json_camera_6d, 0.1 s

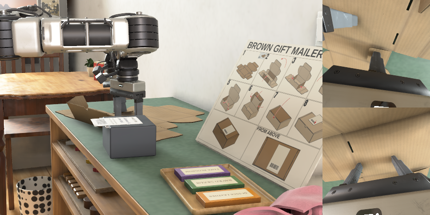R -100 37 1446, 0 98 21, -68 -15 72, 85. L -127 2 1575, 15 98 12, -65 1 76, 0. Base. Camera 340, 1 -98 -20
{"right": {"position": [-0.100, 0.037, 1.446], "rotation": [-0.736, 0.137, -0.663, -0.677, -0.155, 0.719], "gripper": 0.085}, "left": {"position": [-0.127, 0.002, 1.575], "rotation": [-0.747, 0.192, -0.637, -0.647, 0.012, 0.762], "gripper": 0.000}, "base": [0.000, 0.000, 0.000]}

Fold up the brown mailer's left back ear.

{"right": {"position": [-0.102, 0.049, 1.445], "rotation": [-0.731, 0.127, -0.670, -0.682, -0.155, 0.715], "gripper": 0.085}, "left": {"position": [-0.135, -0.031, 1.580], "rotation": [-0.745, 0.237, -0.623, -0.644, -0.013, 0.765], "gripper": 0.000}, "base": [0.000, 0.000, 0.000]}
